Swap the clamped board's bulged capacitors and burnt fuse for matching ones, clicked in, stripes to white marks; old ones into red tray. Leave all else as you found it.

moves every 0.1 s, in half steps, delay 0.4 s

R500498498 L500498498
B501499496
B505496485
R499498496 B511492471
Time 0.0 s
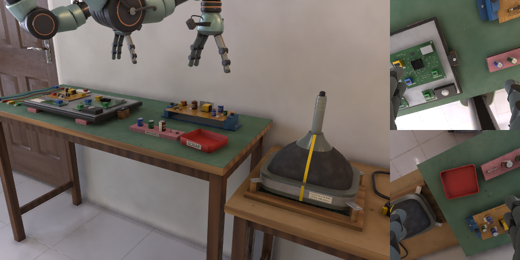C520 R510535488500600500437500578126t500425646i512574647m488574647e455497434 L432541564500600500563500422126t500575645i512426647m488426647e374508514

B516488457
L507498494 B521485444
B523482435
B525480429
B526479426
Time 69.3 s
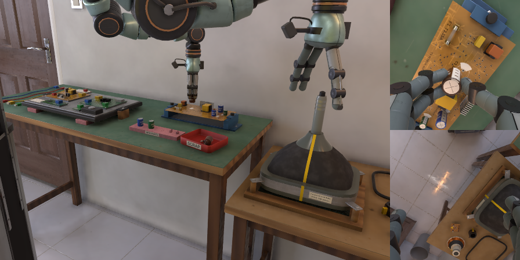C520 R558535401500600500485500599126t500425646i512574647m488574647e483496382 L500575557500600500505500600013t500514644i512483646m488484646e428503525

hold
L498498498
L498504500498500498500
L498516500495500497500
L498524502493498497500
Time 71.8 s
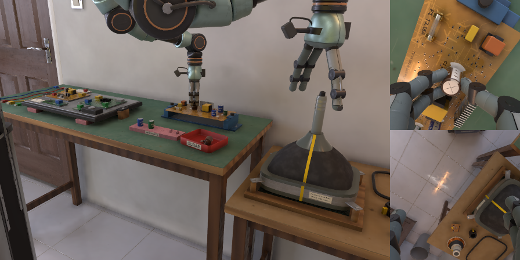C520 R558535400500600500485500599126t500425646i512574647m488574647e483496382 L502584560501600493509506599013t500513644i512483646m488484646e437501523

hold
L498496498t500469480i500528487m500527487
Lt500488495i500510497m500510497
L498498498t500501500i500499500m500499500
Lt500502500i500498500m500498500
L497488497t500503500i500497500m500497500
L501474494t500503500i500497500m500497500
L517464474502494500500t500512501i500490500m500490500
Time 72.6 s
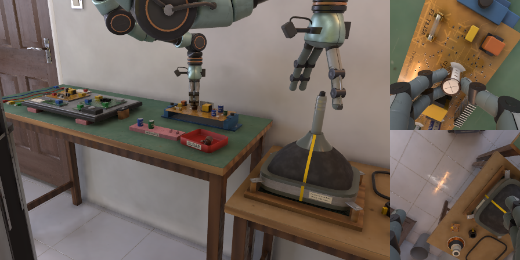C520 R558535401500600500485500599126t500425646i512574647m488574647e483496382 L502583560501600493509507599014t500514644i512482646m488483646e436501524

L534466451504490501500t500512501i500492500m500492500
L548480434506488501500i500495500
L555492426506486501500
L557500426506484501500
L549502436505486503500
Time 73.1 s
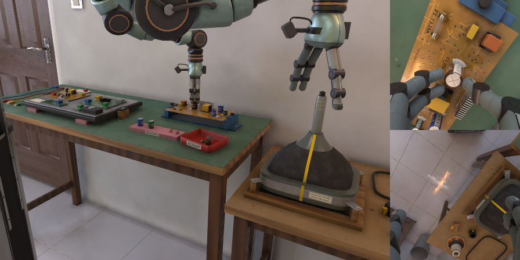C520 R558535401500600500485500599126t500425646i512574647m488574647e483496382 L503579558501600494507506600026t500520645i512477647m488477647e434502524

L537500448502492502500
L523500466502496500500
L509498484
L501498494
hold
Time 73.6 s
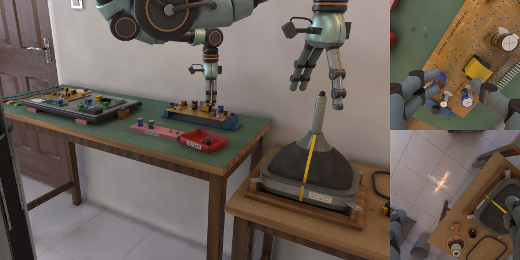C520 R558535401500600500485500599126t500425646i512574647m488574647e483496382 L517578541500600499495501600040t500529645i512472647m488472647e443506512

hold
L500514498t500496500i500505500m500505500
L498530498
L497534497t500496500i500506500m500505500
L497526497t500496500i500506500m500505500
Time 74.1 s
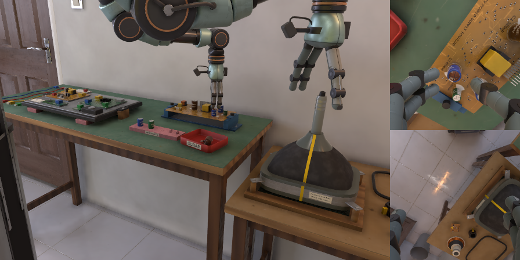C520 R558535401500600500485500599126t500425646i512574647m488574647e483496383 L520578537500600500493500600040t500529645i512472647m488472647e446506509

L497514497t500496500i500506500m500505500
Lt500496500i500506500m500505500
Lt500496500i500506500m500505500
Lt500496501i500506500m500505500
Lt500496501i500506500m500505500
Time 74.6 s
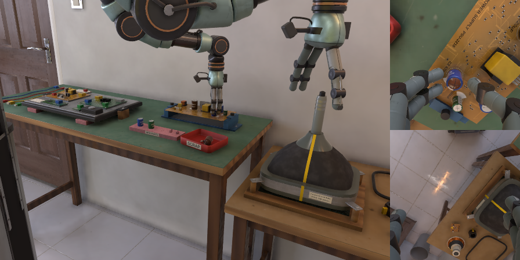C520 R558535401500600500485500599126t500425646i512574647m488574647e483496383 L520585537500600500493500600030t500525645i512478647m488477647e448506508

Lt500495500i500506500m500505500
Lt500499500i500501500m500506500
Lt500498499i500502499m500501499
Lt500481492i500515493m500513494
Lt500466481i500527486m500524487
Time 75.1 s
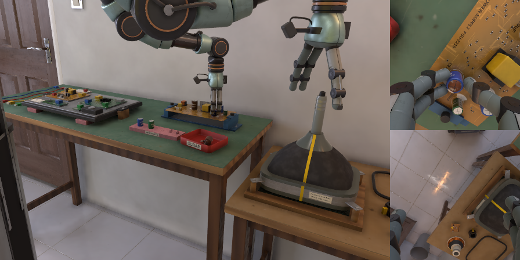C520 R558535401500600500485500599126t500425646i512574647m488574647e483496383 L520585537500600500493500600016t500519646i512486647m488484647e448506508

Lt500466480i500527486m500525487
L498496498t500468481
hold
Lt500469482
L498486498
L497478497
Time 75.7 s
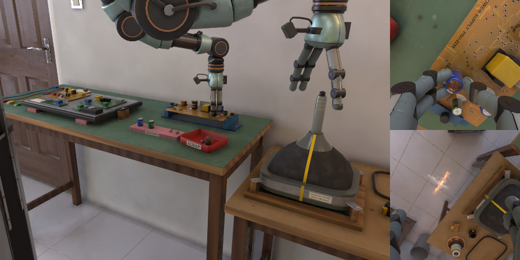C520 R558535401500600500485500599126t500425646i512574647m488574647e483496383 L520585537500600500493500600010t500515645i512488647m488487646e448506508

L493470487500498500500t500467480i500528485m500526487
L486466474502492500500t500464476i500532482m500529484
L468484448500472500500t500468481i500528485m500525487
L457500428500452500500t500470483i500527486m500524488
L449510413500438500500
L446512406500430500500
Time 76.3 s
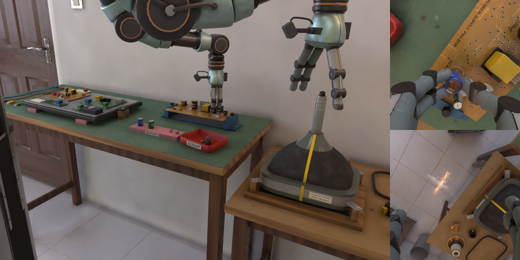C520 R558535401500600500485500599126t500425646i512574647m488574647e483497383 L520582536500600500492500600010t500515645i512488647m488487646e446506508

L445512404498428500500t500468481i500529485m500526487
L445510404498428500500t500465477i500532482m500529484
L449510413498434500500t500461473i500535479m500532481
L454510424500442500500
L464508441500462500500t500466479i500531483m500528485
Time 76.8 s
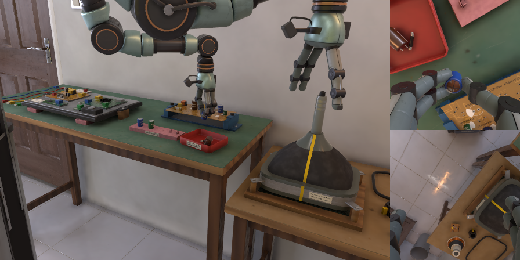C520 R558535401500600500485500599126t500425646i512574647m488574647e483496383 L508583516501600501446500584010t500515645i512488647m488487646e432516500

L476504458500482500500t500471483i500527486m500525488
L487502478498494502500
hold
hold
hold
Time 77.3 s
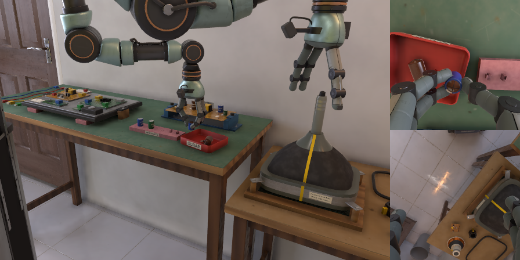C520 R558535401500600500485500599126t500425646i512574647m488574647e483496383 L497585496501600501413500550010t500515644i512488647m488487646e418521485

hold
L498514498
L495532497
L495538497
L495530497
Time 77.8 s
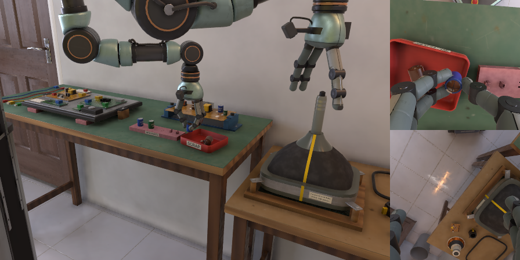C520 R558535401500600500485500599126t500425646i512574647m488574647e483496382 L496586495500600500413500549010t500515645i512488647m488487646e418521483

L498516498
L498512498500500498500t500466479i500530484m500528485
L498512498t500463475i500533481m500531482
Lt500460472i500536478m500534480
Lt500461472
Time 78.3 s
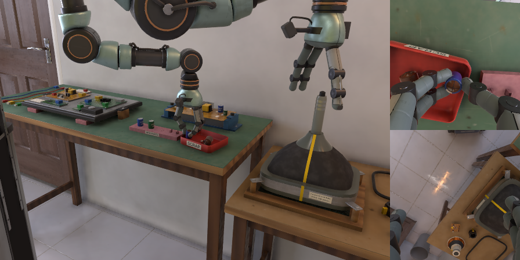C520 R558535401500600500485500599126t500425646i512574647m488574647e483496382 L496592495500600500413499549010t500514644i512488647m488487646e418521482

hold
hold
L500512498t500469481i500528485m500527486
L500514498t500489495i500510496m500510496
L500516498t500501500i500499500m500499500
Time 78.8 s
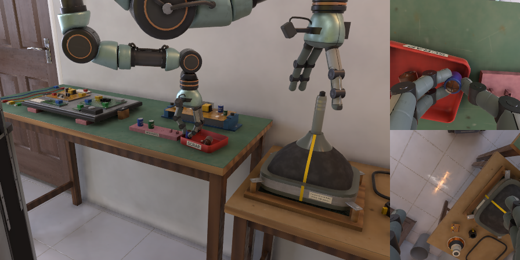C520 R558535401500600500485500599126t500425646i512574647m488574647e483496382 L495592495500600501413499549009t500514643i512488647m488487646e418521482

L498514498t500502500i500498500m500498500
L494500501498498498500t500503501i500498500m500498500
L485484507498494498500t500504501i500497499m500497499
L461474525500474498500t500516503i500486499m500487500
L434474542500450500500t500517502i500485499m500486500
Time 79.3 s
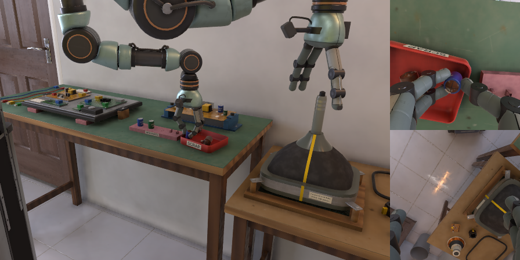C520 R558535400500600500485500599126t500425646i512574647m488574647e483496382 L496592495500600501413499549013t500515642i512485647m488485647e418521482

L417482552500434500500t500510502i500490500m500491501
L414488556500426500500t500502501i500495500m500497500
L415494560500422500500t500498500
L412504563500422502500i500507500
L421496559500424500500
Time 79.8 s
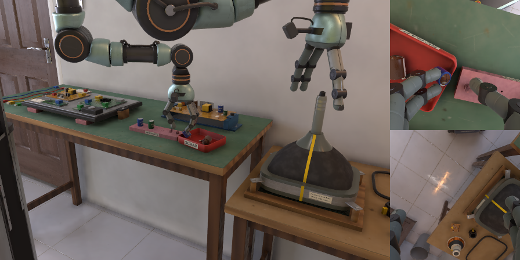C520 R558535401500600500485500599126t500425646i512574647m488574647e483496382 L487588501500600500403500526041t500530645i512471647m488472647e410521487

L420492555500424500500i500503500
L423492550498426500500i500502500
L429492547498434500500
L443492538500456500500
L457494528500476502500
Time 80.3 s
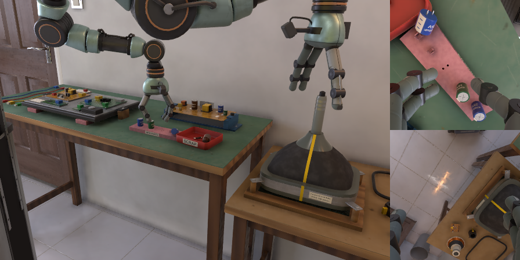C520 R558535401500600500485500599126t500425646i512574647m488574647e483496382 L465587516501600500409501458042t500529645i512470647m488471647e389511508

L476498514
L493498504500498500500
L500498498
hold
hold
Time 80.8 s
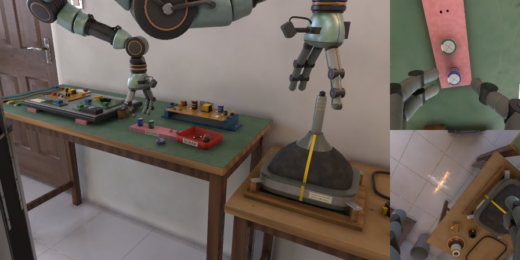C520 R558535401500600500485500599126t500425646i512574647m488574647e483496382 L450585527500600500434500425041t500529645i512471647m488471647e378493527

L498498498
hold
hold
hold
hold
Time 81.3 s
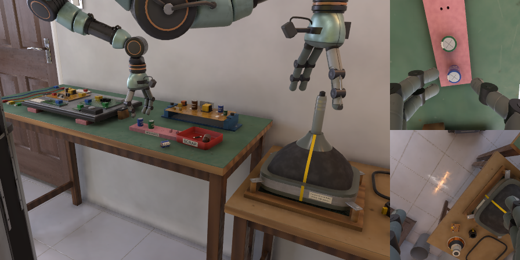C520 R558535401500600500485500599126t500425646i512574647m488574647e483496382 L450585527500600500434500424041t500529645i512471647m488471647e378492528

hold
hold
hold
hold
L498516498t500495500i500505500m500505500
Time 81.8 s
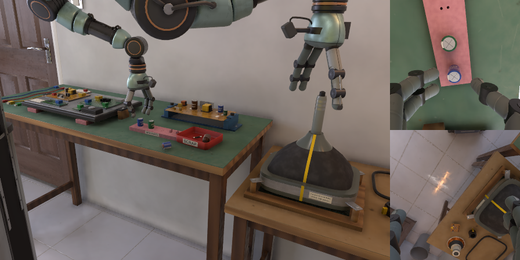C520 R558535401500600500485500599126t500425646i512574647m488574647e483496382 L450585527500600500434500424041t500529645i512471647m488471647e378492528

L498532498
L498534498i500505500m500505500
L498526500t500495500i500505500m500505500
L498514500i500505500m500505500
Lt500496500i500505500m500505500
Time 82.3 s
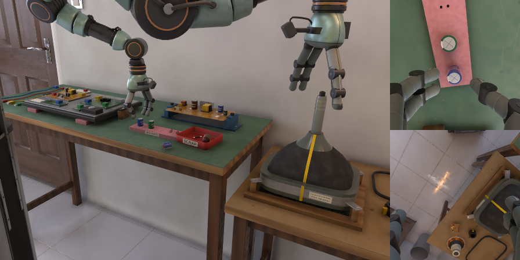C520 R558535401500600500485500599126t500425646i512574647m488574647e483496382 L450588527500600500434500424037t500527645i512473647m488473647e378493527

L498498498t500496500i500505500m500505500
Lt500496500i500505500m500505500
Lt500496500i500505500m500505500
Lt500496500i500505500m500505500
Lt500501500i500501500m500505500
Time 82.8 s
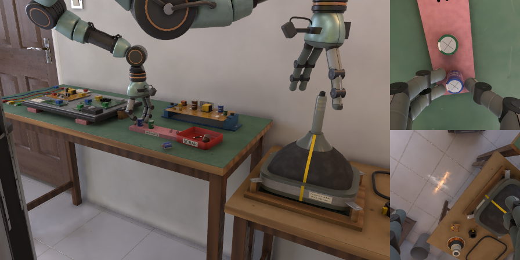C520 R558535401500600500485500599126t500425646i512574647m488574647e483496382 L450593527500600500434500424023t500521645i512480647m488481647e379498522

Lt500501500m500505500
Lt500483493i500514495m500512495
Lt500467482i500526488m500523488
Lt500467481i500526487m500522488
L498496498i500526487m500522488
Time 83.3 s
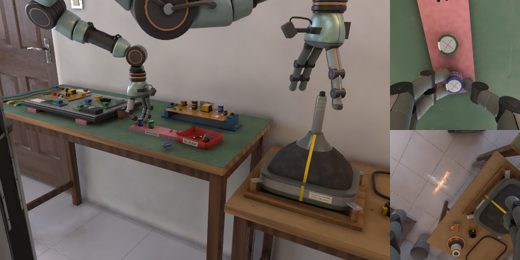C520 R558535401500600500485500599126t500425646i512574647m488574647e483496382 L450593527500600500434500424016t500518646i512485647m488487647e379498522

L497486497
L503474497500502500500t500470483i500527487
L529466502500512500500
L561464507500528500500
L589470511502550500500
